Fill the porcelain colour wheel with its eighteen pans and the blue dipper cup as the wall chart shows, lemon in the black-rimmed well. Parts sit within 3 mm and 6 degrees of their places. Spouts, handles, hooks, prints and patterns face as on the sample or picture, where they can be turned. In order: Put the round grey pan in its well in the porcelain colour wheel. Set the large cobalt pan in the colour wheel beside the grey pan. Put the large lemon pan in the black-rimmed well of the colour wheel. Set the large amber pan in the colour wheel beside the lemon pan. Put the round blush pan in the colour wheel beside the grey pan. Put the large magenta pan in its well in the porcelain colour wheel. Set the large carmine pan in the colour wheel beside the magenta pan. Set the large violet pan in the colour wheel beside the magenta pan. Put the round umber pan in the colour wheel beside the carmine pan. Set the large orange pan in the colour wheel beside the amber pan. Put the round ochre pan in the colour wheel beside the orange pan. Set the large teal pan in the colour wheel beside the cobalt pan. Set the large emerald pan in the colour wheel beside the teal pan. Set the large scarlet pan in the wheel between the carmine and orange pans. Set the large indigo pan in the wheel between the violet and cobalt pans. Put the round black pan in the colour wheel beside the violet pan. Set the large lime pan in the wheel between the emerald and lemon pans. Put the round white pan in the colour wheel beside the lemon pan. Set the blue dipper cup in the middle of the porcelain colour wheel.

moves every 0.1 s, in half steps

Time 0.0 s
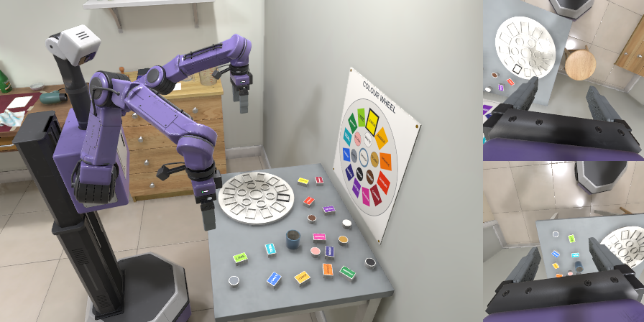C536 R475654399500600500474500597094e412590453 L497643529500600500474500597094e422621545

hold
R500496500 L500496500e500496500
R500486500e500486500 L500486500e500486500
R500472500e500472500 L500472500e500472500
R498456500e500458500 L500456500e501460496
R498440500e498448498 L500440500e504460481
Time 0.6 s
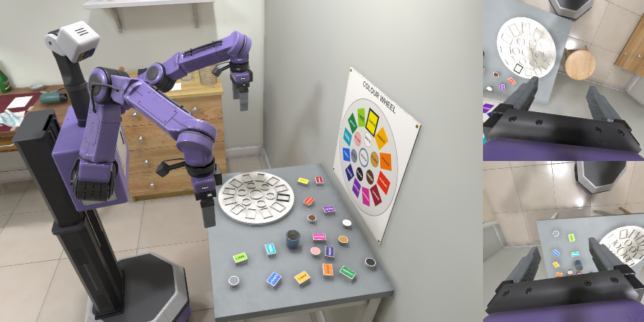C536 R475650399500600500474500597094e412587453 L497639529500600500474500597094e422617545

R498430500e496442499 L500430500e506458474
R500430500e498440498 L500430500e503454479
R500434500e498438498 L500434500e501446487
R500438500e500440498 L500438500e500440498
R500438500e500440498 L500438500e500440500
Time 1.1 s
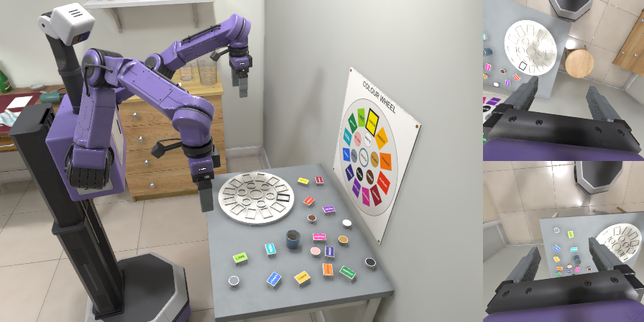C536 R475637399500600500474500597094e412574453 L497625529500600500474500597094e422607541

R500438500e500440500 L500438500e500440500
R500438500e500440500 L500438500e500440500
R500442500e500440500 L500440500e498438502
R500440500e500440500 L500440500e500440502
R500442500e500440500 L500440500e498438502
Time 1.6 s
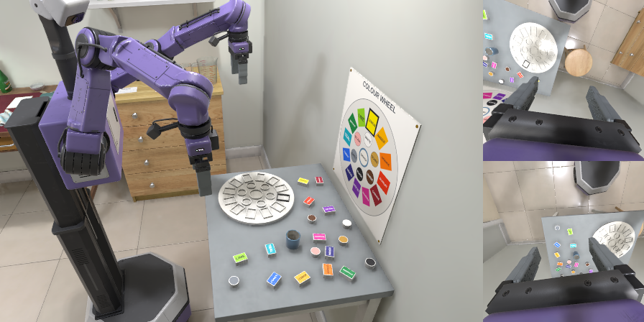C536 R475624399500600500474500597094e412562453 L497613529500600500474500597094e422595542

R500446500e500442502 L500446500e498434511
R500458500e502448502 L500456502e494430528
R498474500e502464502 Le496448528
L500488502
hold
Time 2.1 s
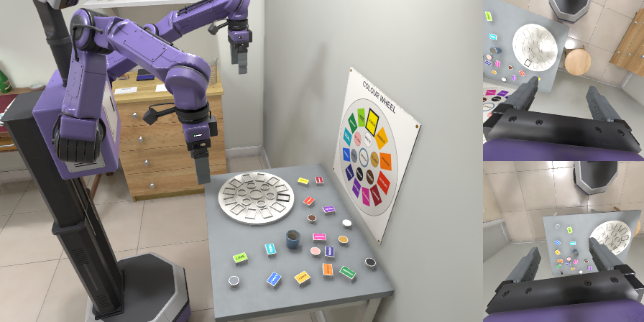C536 R475617399500600500474500597094e412553453 L497605529500600500474500597094e422583545

hold
hold
R500498500
hold
hold
Re488490484
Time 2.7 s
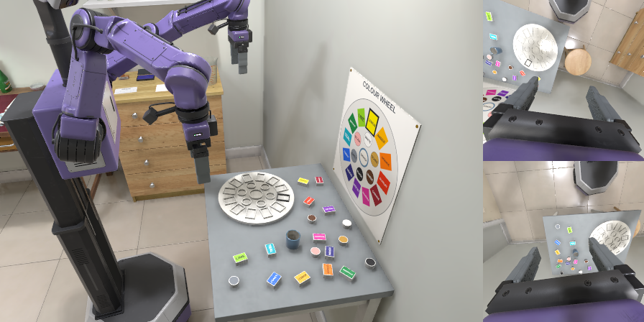C536 R475616399500600500474500597094e412553453 L497605529500600500474500597094e422583545

Re478484468
hold
hold
Re493494489
hold
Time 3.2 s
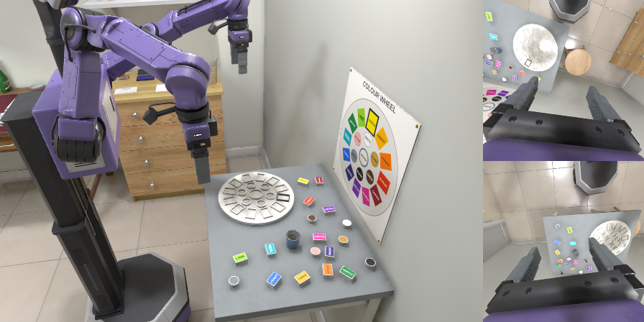C536 R475617399500600500474500597094e409550449 L497605529500600500474500597094e422583545

hold
hold
hold
L500498498
B500500495
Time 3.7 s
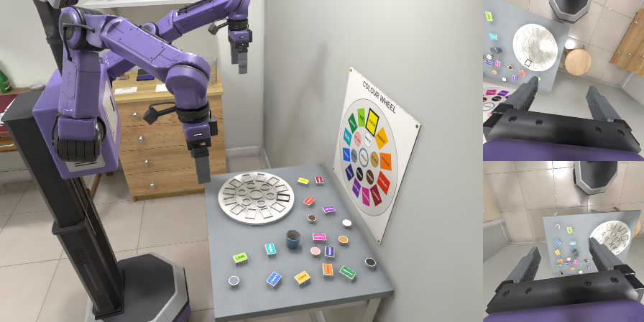C536 R475616399500600500474500597094e409550449 L497605529500600500474500597094e422583546

B500500487
B500500475
R499500496 L499500496 B500500464
B500500454
B500500445
